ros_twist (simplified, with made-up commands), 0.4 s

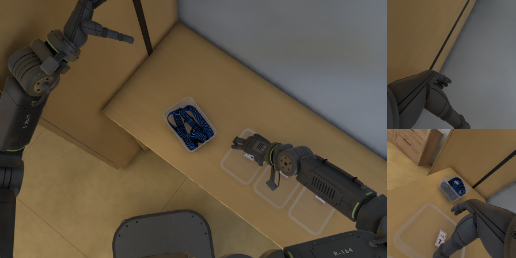R 346 -343 48, -1 3 -100, 72 70 2, 81, tips 12 -9 104, 21 88 104, 6 88 105, -8 34 56, -18 33 50. L 569 -83 504, -1 -99 -13, -90 6 -43, 81, tips 13 10 103, 18 -89 104, 3 -89 105, -11 -90 102, -24 -88 86. Camera 197 -155 1033, 25 -4 -97, -14 -99 0

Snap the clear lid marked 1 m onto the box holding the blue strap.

right_twist: {linear: {x: 0.000, y: 0.000, z: -0.010}, angular: {x: -0.01, y: 0.01, z: 0.02}}
right_gripper: {position: 0.081}
right_thumb: {thumb_x: 0.000, thumb_y: 0.000, thumb_z: 0.000}
right_index: {index_x: 0.000, index_y: 0.000, index_z: 0.000}
right_middle: {middle_x: 0.000, middle_y: 0.000, middle_z: 0.000}
right_ring: {ring_x: 0.000, ring_y: 0.000, ring_z: 0.000}
right_little: {little_x: 0.000, little_y: 0.000, little_z: 0.000}
left_twist: {linear: {x: 0.001, y: 0.000, z: 0.000}, angular: {x: 0.00, y: 0.00, z: 0.00}}
left_gripper: {position: 0.081}
left_thumb: {thumb_x: 0.000, thumb_y: 0.000, thumb_z: 0.000}
left_index: {index_x: 0.000, index_y: 0.000, index_z: 0.000}
left_middle: {middle_x: 0.000, middle_y: 0.000, middle_z: 0.000}
left_ring: {ring_x: 0.000, ring_y: 0.000, ring_z: 0.000}
left_little: {little_x: 0.000, little_y: 0.000, little_z: 0.000}
